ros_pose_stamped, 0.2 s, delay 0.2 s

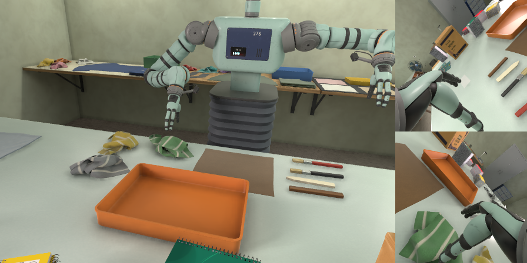R 373 -240 118, 0 -1 -100, 100 0 0, 81, tips 13 -10 103, 18 89 104, 3 90 105. L 345 442 275, 0 0 -100, -100 0 0, 81, tips 13 10 103, 18 -89 104, 3 -90 105. Base. Camera 1283 77 470, -90 -22 -37, -25 97 3
right_pose: {position: {x: 0.3728, y: -0.2397, z: 0.1176}, orientation: {x: 0.706, y: 0.708, z: -0.002, w: 0.003}}
right_gripper: {position: 0.0806}
right_thumb: {thumb_x: 0.0127, thumb_y: -0.0105, thumb_z: 0.1033}
right_index: {index_x: 0.0178, index_y: 0.0892, index_z: 0.1042}
right_middle: {middle_x: 0.0034, middle_y: 0.0897, middle_z: 0.1052}
left_pose: {position: {x: 0.3449, y: 0.4422, z: 0.2752}, orientation: {x: 0.707, y: -0.707, z: 0.001, w: 0.000}}
left_gripper: {position: 0.0806}
left_thumb: {thumb_x: 0.0127, thumb_y: 0.0104, thumb_z: 0.1033}
left_index: {index_x: 0.0178, index_y: -0.0890, index_z: 0.1043}
left_middle: {middle_x: 0.0034, middle_y: -0.0895, middle_z: 0.1053}
base: {forward: 0.0000, left: 0.0000, turn_left: 0.000}

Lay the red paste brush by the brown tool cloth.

right_pose: {position: {x: 0.3729, y: -0.2398, z: 0.1176}, orientation: {x: 0.706, y: 0.708, z: -0.002, w: 0.003}}
right_thumb: {thumb_x: 0.0126, thumb_y: -0.0103, thumb_z: 0.1033}
right_index: {index_x: 0.0178, index_y: 0.0890, index_z: 0.1043}
right_middle: {middle_x: 0.0034, middle_y: 0.0896, middle_z: 0.1053}
left_pose: {position: {x: 0.3436, y: 0.4431, z: 0.2655}, orientation: {x: 0.710, y: -0.704, z: -0.003, w: 0.003}}
base: {forward: 0.0001, left: 0.0001, turn_left: 0.001}
